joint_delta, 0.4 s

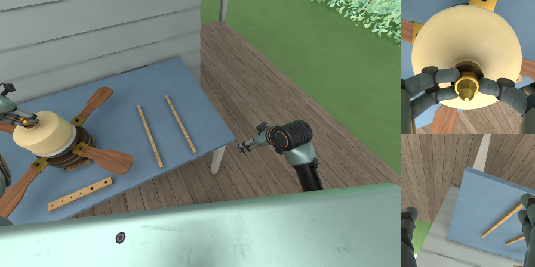R joints -16 21 136 20 -88 -115, 417 -254 220, 48 10 -87, -59 77 -23, 126, tips 0 -75 146, 12 74 147, -12 74 147. L joints 47 45 51 30 -105 52, 530 621 290, 0 0 -100, -18 -98 0, 19, tips 0 19 129, 12 -18 130, -12 -17 130. Torso joints 815. Base. Camera 120 -6 800, 50 -5 -87, -10 -99 0

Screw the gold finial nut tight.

R501499499499499499500t500500500i500500500m500500500 L500499501496501001485t500493497i500505498m500505498 B500500500
